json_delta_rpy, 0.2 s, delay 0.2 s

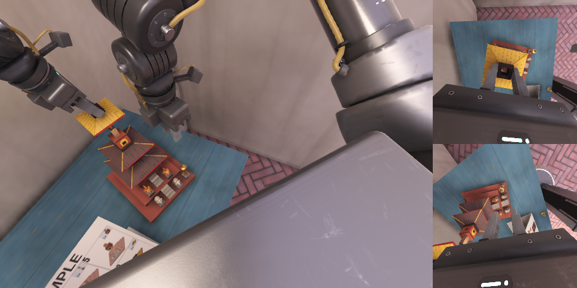R 406 -59 329, 0 0 -100, -92 -40 0, 25. L 537 91 363, 13 -29 -95, -92 -39 0, 29. Base. Camera 111 -31 717, 47 -24 -85, -46 -89 0

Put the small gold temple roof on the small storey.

{"left": {"position": {"x": -3.4, "y": -1.4, "z": -5.9}, "grip": 0.18}}
